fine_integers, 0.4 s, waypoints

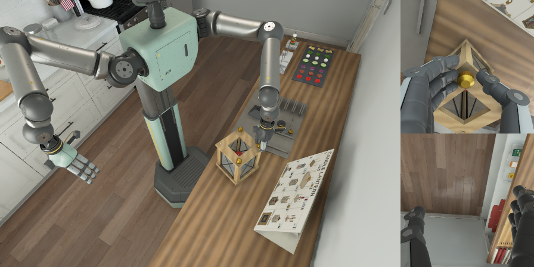R 201 -594 423, 1 0 -100, 91 41 1, 126, tips 0 -75 145, 23 74 147, 0 74 147, -23 74 147. L 587 75 223, 1 -1 -100, 56 -83 1, 26, tips 0 23 145, 23 -20 147, 0 -21 146, -23 -21 147. Base. Camera 864 -557 1188, -45 40 -80, 72 69 -6
20076,-59353,42316,17057,26316,52,12610,0,-7533,14508,2303,7365,14673,0,7366,14673,-2303,7366,14673,58677,7475,22295,29944,9183,45,2605,0,2283,14486,2303,-2046,14663,0,-2092,14643,-2303,-2107,14660,0,0,0

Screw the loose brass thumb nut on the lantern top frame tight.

20100,-59344,42312,17054,26316,32,12610,0,-7528,14510,2303,7360,14675,0,7360,14675,-2303,7360,14675,58061,7979,22265,22580,21784,84,2594,0,2336,14481,2303,-2008,14596,0,-2076,14648,-2303,-2163,14655,5,14,4
